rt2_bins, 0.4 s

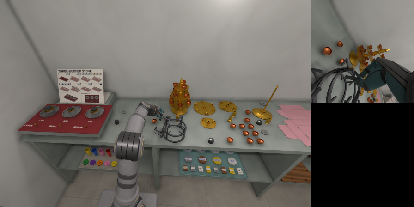R 580 -109 1040, 3 -42 -91, 96 -25 15, 0, tips 12 32 104, 14 44 106, 5 38 53. Base. Camera -95 -146 1678, 78 9 -61, 8 -100 -4

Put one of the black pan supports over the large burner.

0 134 127 131 132 147 136 255 128 128 128 128 128 128 128 128 128 128 128 128
